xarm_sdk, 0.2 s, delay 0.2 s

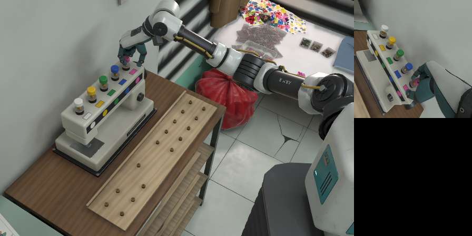R 528 -572 266, 0 0 -100, 100 -4 0, 18, tips 15 24 124, 15 70 125, 7 44 75, -9 40 65, -21 39 60. Base. Camera 437 497 1207, -5 -66 -75, -100 -1 7
arm.set_servo_cartesian([527.5, -572.3, 266.3, 179.7, -0.1, 87.8])
arm.set_gripper_position(162)
arm.move_thumb(15.1, 23.6, 124.4)
arm.move_index(15.4, 70.3, 125.3)
arm.move_middle(6.6, 43.6, 74.6)
arm.move_ring(-9.5, 39.7, 65.4)
arm.move_little(-20.8, 38.7, 59.5)
base.move(0.0, 0.0, 0.0)

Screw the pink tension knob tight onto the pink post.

arm.set_servo_cartesian([547.5, -598.2, 264.6, 179.8, -0.3, 87.9])
arm.set_gripper_position(160)
arm.move_thumb(15.1, 24.7, 124.3)
arm.move_index(15.4, 71.0, 125.0)
arm.move_middle(6.5, 42.9, 74.1)
arm.move_ring(-9.5, 39.7, 64.7)
arm.move_little(-21.4, 38.8, 59.7)
base.move(0.2, 0.1, 0.0)
